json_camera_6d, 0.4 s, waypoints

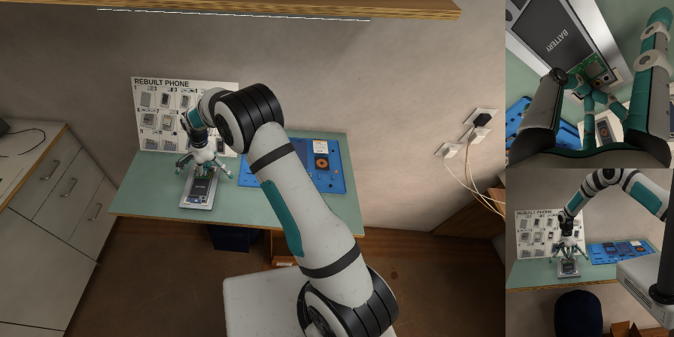R -185 0 989, 0 61 79, 10 -79 60, 7, tips 0 -11 132, 105 -34 136, 7 9 133, -7 9 133, -106 -35 135. Base. Camera 817, 0 -61 -80
{"arm": {"position": [-0.185, 0.000, 0.989], "rotation": [-0.995, -0.075, 0.060, 0.096, -0.791, 0.604], "gripper": 0.007, "thumb": [0.000, -0.011, 0.132], "index": [0.105, -0.034, 0.136], "middle": [0.007, 0.009, 0.133], "ring": [-0.007, 0.009, 0.133], "little": [-0.106, -0.035, 0.135]}, "base": [0.000, 0.000, 0.000]}

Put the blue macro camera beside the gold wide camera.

{"arm": {"position": [-0.185, 0.005, 0.996], "rotation": [-0.995, -0.076, 0.059, 0.096, -0.791, 0.604], "gripper": 0.005, "thumb": [0.000, -0.011, 0.132], "index": [0.109, -0.035, 0.133], "middle": [0.006, 0.009, 0.132], "ring": [-0.006, 0.008, 0.132], "little": [-0.106, -0.034, 0.135]}, "base": [0.000, 0.000, 0.000]}
